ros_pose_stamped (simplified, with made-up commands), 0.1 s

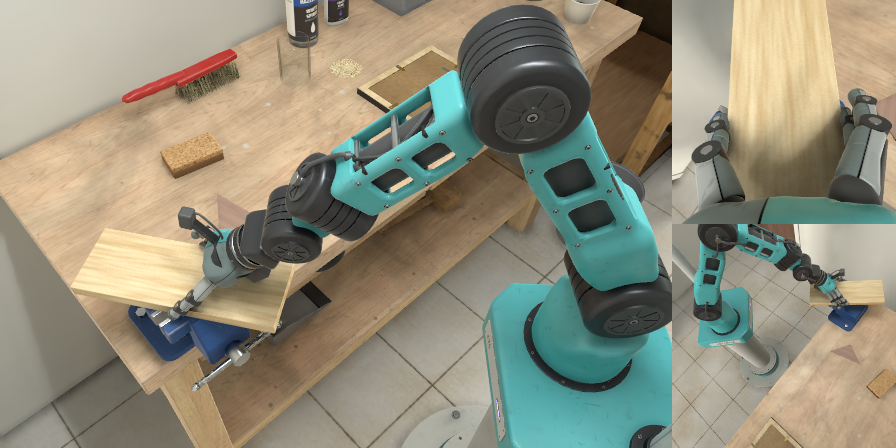R 603 -16 1026, 70 -12 -70, -16 -99 0, 104, tips 0 -61 122, 19 65 122, 0 58 124, -19 69 120. Camera 378 441 1721, 3 -63 -78, -100 -4 0
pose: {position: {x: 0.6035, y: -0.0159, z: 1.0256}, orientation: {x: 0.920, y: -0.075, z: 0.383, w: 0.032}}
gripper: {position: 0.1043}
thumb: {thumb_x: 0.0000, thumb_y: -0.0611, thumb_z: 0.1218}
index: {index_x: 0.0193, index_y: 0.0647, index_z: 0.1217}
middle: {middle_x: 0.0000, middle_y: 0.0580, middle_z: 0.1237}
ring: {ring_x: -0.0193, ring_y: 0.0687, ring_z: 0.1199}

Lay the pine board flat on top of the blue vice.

pose: {position: {x: 0.6033, y: -0.0159, z: 1.0260}, orientation: {x: 0.920, y: -0.077, z: 0.383, w: 0.033}}
gripper: {position: 0.0343}
thumb: {thumb_x: 0.0000, thumb_y: -0.0461, thumb_z: 0.1228}
index: {index_x: 0.0193, index_y: 0.0692, index_z: 0.1196}
middle: {middle_x: 0.0000, middle_y: 0.0289, middle_z: 0.1232}
ring: {ring_x: -0.0193, ring_y: 0.0720, ring_z: 0.1177}
